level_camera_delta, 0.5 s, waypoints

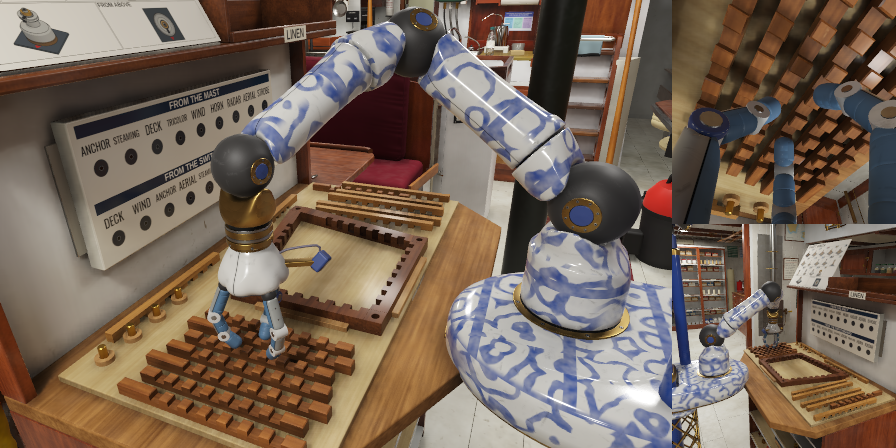R -117 425 530, -1 100 -1, -40 -1 -92, 37, tips 0 -12 147, 29 17 147, -29 17 147. Base. Camera 487, -1 43 90, 100 2 0

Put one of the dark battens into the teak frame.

R504518503501500499499i500500500m500500500 B500500500
